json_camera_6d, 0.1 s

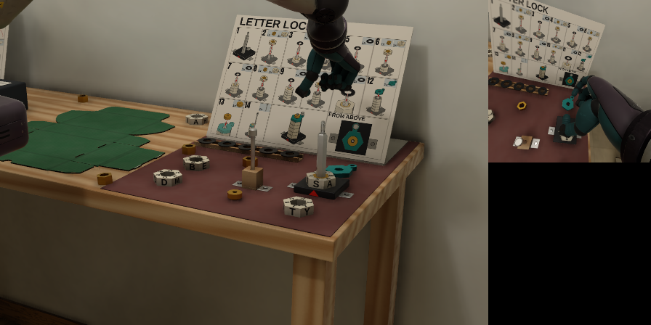R 128 -123 1281, -28 81 52, 64 -24 73, 28, tips 16 17 107, 16 76 108, 6 44 74, -10 40 66, -21 39 60. Base. Camera 465, 1 -95 -32
{"arm": {"position": [0.128, -0.123, 1.281], "rotation": [-0.713, -0.536, 0.452, 0.642, -0.242, 0.727], "gripper": 0.028, "thumb": [0.016, 0.017, 0.107], "index": [0.016, 0.076, 0.108], "middle": [0.006, 0.044, 0.074], "ring": [-0.010, 0.040, 0.066], "little": [-0.021, 0.039, 0.060]}, "base": [0.000, 0.000, 0.000]}

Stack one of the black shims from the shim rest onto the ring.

{"arm": {"position": [0.117, -0.120, 1.324], "rotation": [-0.577, -0.564, 0.591, 0.788, -0.192, 0.585], "gripper": 0.028, "thumb": [0.016, 0.017, 0.107], "index": [0.016, 0.076, 0.108], "middle": [0.006, 0.044, 0.074], "ring": [-0.010, 0.041, 0.065], "little": [-0.021, 0.039, 0.060]}, "base": [0.000, 0.000, 0.000]}
